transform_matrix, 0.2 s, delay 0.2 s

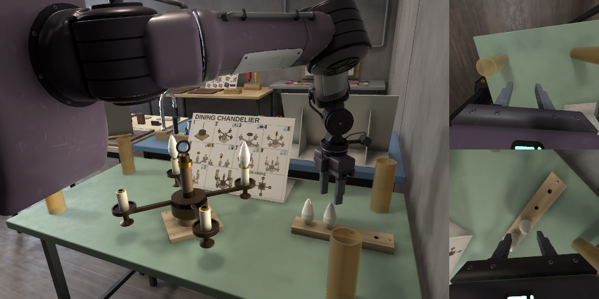R 547 -451 908, 0 0 -100, -78 -62 0, 53. L 511 404 1019, 0 0 -100, 96 -26 0, 46. Base. Camera -231 -474 1308, 87 37 -33, 37 -93 -5
right matrix: 0.622 -0.783 -0.003 0.547 -0.783 -0.622 0.002 -0.451 -0.003 0.001 -1.000 0.908; gripper: 0.053
left matrix: 0.264 0.965 -0.004 0.511 0.965 -0.264 0.003 0.404 0.002 -0.004 -1.000 1.019; gripper: 0.046
base: 0.000 0.000 0.000

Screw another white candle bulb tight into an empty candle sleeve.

right matrix: 0.622 -0.783 -0.003 0.545 -0.783 -0.622 0.002 -0.453 -0.003 0.001 -1.000 0.883
